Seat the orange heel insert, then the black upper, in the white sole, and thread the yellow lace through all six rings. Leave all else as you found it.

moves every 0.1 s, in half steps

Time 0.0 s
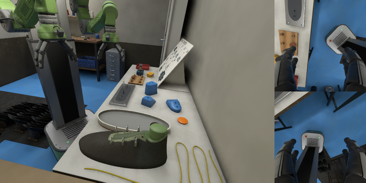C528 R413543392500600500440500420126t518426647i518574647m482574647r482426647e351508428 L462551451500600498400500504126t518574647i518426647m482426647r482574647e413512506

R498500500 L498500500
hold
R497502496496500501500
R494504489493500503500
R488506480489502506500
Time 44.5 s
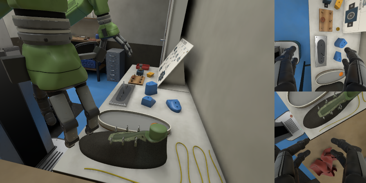C528 R468544296500600500577500436058t519463647i518537646m482538646r482463646e399502320 L474537414528595513595474480126t518574647i518426647m482426647r482574647e389506426

hold
hold
hold
hold
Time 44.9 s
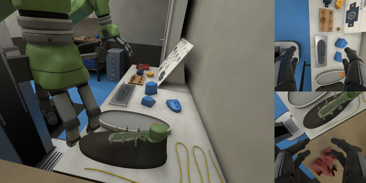C528 R469544297500600500577500436058t519463647i518537646m482538646r482463646e398502319 L476538415528595512595475480126t518574647i518426647m482426647r482574647e388506425

hold
hold
hold
hold
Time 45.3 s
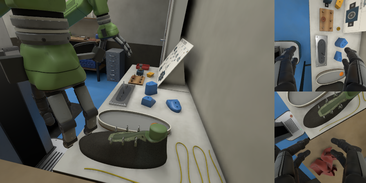C528 R468544297500600500577500436058t519463647i518537646m482538646r482463646e398502319 L474538414528595512595475480126t518574647i518426647m482426647r482574647e388506425

hold
R505502505500506500500t500497500i500503500m500503500r500497500 L511506494
R510502508500512500500 L521510484
R517506515500522500500t500493500i500507500m500507500r500493500 L537518470
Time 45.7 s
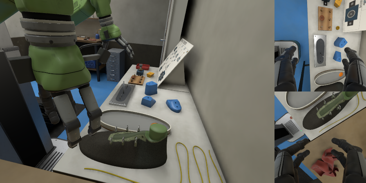C528 R470544298500600500574500433062t519461647i518539646m482539646r482461647e399502319 L477539413528595512595475480126t518574647i518426647m482426647r482574647e390506425

R526510519500530500500t500498500i500503500m500502500r500498500 L551524460
R533514522500536500500t500494500i500507500m500506500r500494500 L564530451500498498500
R535514524500538498500t500498500i500503500m500502500r500497500 L569532448498498498500
R533514524500538498500t500492500i500508500m500508500r500492500 L569532448
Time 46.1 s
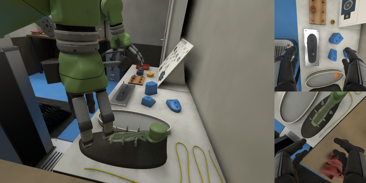C528 R477548303500600500553500415074t519455647i518545646m482545647r482455647e403501320 L492546402527595513595476481126t518574647i518426647m482426647r482574647e403509420

R532512527500538498500t500498500i500502500m500503500r500497500 L569530448496500501500
R532512527500540498500t500493500i500507500m500507500r500493500 L564528451491500506500
R531512525500540498500t500498500i500502500m500502500r500498500 L561526456482502512500
R531512523501538494500t500493500i500507500m500507500r500493500 L550524466473504519500
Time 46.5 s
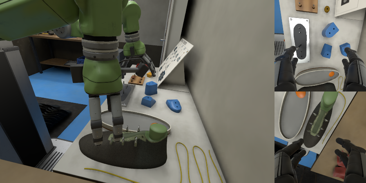C528 R484551308500600500526500403086t519449647i518551647m482550647r482449647e408499321 L505553392520598505597481482126t518574647i518426647m482426647r482574647e419509414

R527510521501534485500t500499500i500502500m500502500r500498500 L542518476464506527500
R518510519501528473500t500494500i500506500m500507500r500494500 L533512483461506532500
R511506516499522462500t500499500i500501500m500501500r500499500 L528510486460506534500
R507504513498518456500t500495500i500505500m500505500r500495500 L524508487460506534500
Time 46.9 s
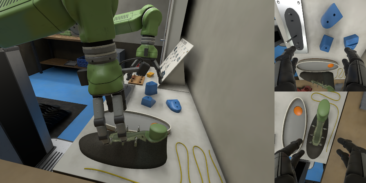C528 R489553311521598498506497400095t519444647i518555647m482555647r482445647e403504323 L512556387496598479598500481126t518574647i518426647m482426647r482574647e437504415

R506506509497516452500t500499500i500502500m500501500r500498500 L524508487461506532500
R506508509498514449500t500497500i500504500m500504500r500496500 L519506490470504522500
R508508509500514449500 L513504495480502514500
R506508509503514451500e452524507 L504500497489500506500e522510506
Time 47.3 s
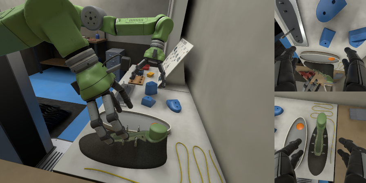C528 R492554313553585494494497400101t519441647i518559647m482559647r482441647e386514326 L516557385480590462597512477126t518574647i518426647m482426647r482574647e450498417

R506506509502512455500
R502506508501508463500
R501502504501504475500 L498498500
R500502502500502488500
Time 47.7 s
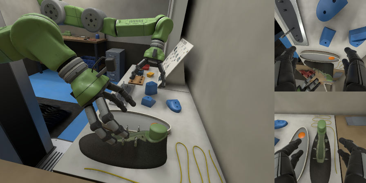C528 R494554314569572492488500401102t519441647i518559647m482559647r482441647e374518327 L515557385480590461597511477126t518574647i518426647m482426647r482574647e451500418

hold
hold
L498498500
hold
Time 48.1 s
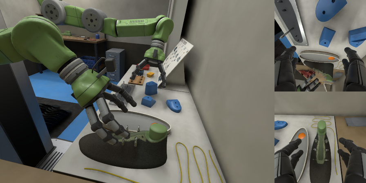C528 R494555315570571491488500401102t519441647i518559647m482559647r482441647e373518327 L516558385480590460597511477126t518574647i518426647m482426647r482574647e451500418

hold
hold
hold
R502518498502502500500
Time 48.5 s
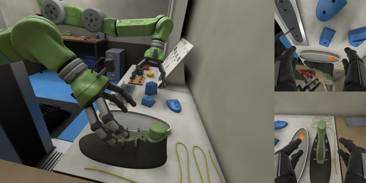C528 R494555314570571491488500401102t519441647i518559647m482559647r482441647e373518327 L515557385480590460597511477126t518574647i518426647m482426647r482574647e451500418

R504536497i500499500m500499500r500501500
R506554497500502500500
R504562499t500503500i500498500m500498500r500502500
R500562500t500504500i500496501m500496501r500504501
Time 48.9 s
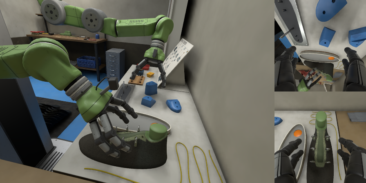C528 R495567314570571491487500401099t519443647i518558647m482558647r482442647e374521327 L516557385480590461597511477126t518574647i518426647m482426647r482574647e451500418

R498554500500502498500t500510500i500487501m500487501r500513501
R498538500t500499500i500499500m500499500r500501500
R496524501t500506500i500489500m500489500r500511500
Rt500497500i500505499m500505499r500495499
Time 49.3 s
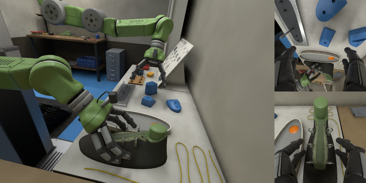C528 R495574314570571490486500401085t519448647i518549647m482549648r482450648e374523327 L516557385480590460597511477126t518574647i518426647m482426647r482574647e451500418

Rm500504499
Rm500507499r500493499
Rm500503499r500497499
Rm500501500
hold
Rt500505499i500497500m500497500r500503500
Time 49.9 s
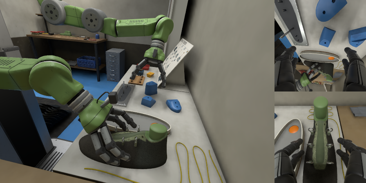C528 R495574314570571490486500401094t519445647i518555647m482556647r482444646e374523327 L516557385480590460597511477126t518574647i518426647m482426647r482574647e451500418

Ri500495500m500495500r500506500
Ri500495500m500495500
Ri500495500m500495500r500506500
Rt500501500i500495500m500495500r500506500
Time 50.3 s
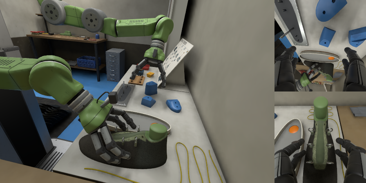C528 R495574314570571490486500401084t519450646i518550647m482551647r482450646e374523327 L516557385480590460597511477126t518574647i518426647m482426647r482574647e451500418

Ri500495500m500495500r500506500
Rt500503500i500495500m500495500r500501500
Rt500504500i500495500m500499500
Ri500495500
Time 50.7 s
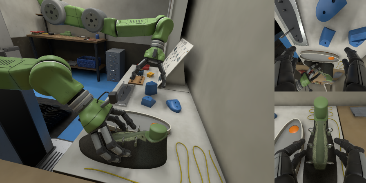C528 R495574314570571490486500401075t519453646i518544647m482548646r482451646e374523327 L516557385480590460597511477126t518574647i518426647m482426647r482574647e451500418

Rt500503500i500495500
Rt500503500i500495500
Rt500504500i500495500
Rt500505500i500495500
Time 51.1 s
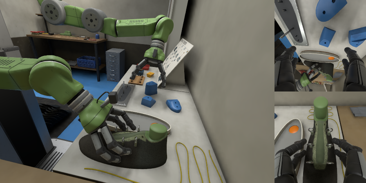C528 R495574314570571490486500401066t519457646i518539647m482548646r482451646e374523327 L516557385480590460597511477126t518574647i518426647m482426647r482574647e451500418

Rt500505500i500495500
Rt500505500i500495500
Rt500505500i500495500
Rt500505500i500495500
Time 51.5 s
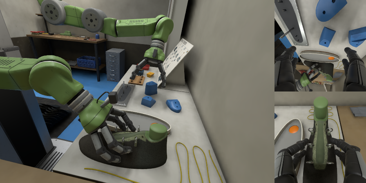C528 R495574314570571490486500401055t519463646i518534647m482548646r482451646e374523327 L516557385480590460597511477126t518574647i518426647m482426647r482574647e451500418

R498500500t500504500i500501500
Rt500504500i500501500
Rt500504500
Rt500504500
Rt500506499i500489498m500488500r500512500
Rt500519494i500469490m500466495r500534495
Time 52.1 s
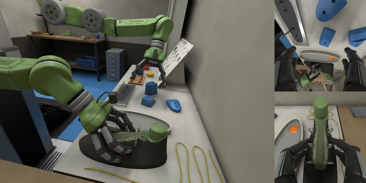C528 R495574314570571490486500401049t519469646i518534647m482548646r482452646e374523327 L515557385480590460597511477126t518574647i518426647m482426647r482574647e451500418

Rt500532488i500453479m500448485r500551486
R498498500t500534485i500451475m500445481r500555481
R498492500i500452476
R498482500
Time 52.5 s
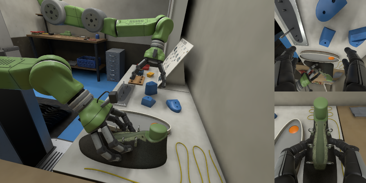C528 R495574314570571490486500401044t519471646i518531646m482545647r482455646e375523327 L516558385480590461597511477126t518574647i518426647m482426647r482574647e451500418

R498470500
R500456500
R498458500
R496460501
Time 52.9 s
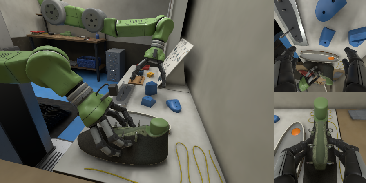C528 R495568314570571490486500401043t519472645i518531646m482545647r482455646e374521327 L516557385480590461597511477126t518574647i518426647m482426647r482574647e451500418

R498474500
R498486500
hold
hold
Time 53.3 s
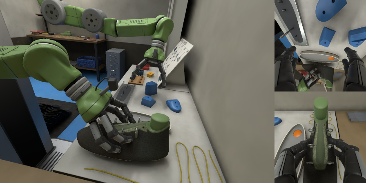C528 R495565314570571490486500401043t519472645i518531646m482545647r482455646e374521327 L516558385480590461597511477126t518574647i518426647m482426647r482574647e451500418

hold
R500494512
R503494528
R510492551
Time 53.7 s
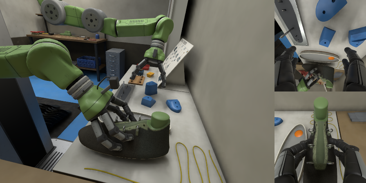C528 R496565316570571490486500401043t519472645i518531646m482545647r482455646e374521327 L516557385480590461597511477126t518574647i518426647m482426647r482574647e451500418

R513492569
R519490580498502498500
R520492582496504499500
R521494577496504499500
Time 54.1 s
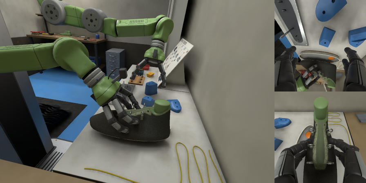C528 R500565332570571487484498401043t519472645i518531646m482545647r482455646e379521329 L516557385480590461597511477126t518574647i518426647m482426647r482574647e451500418

R519498568496504499500
R516498550
R508498531498502500500
R500496512
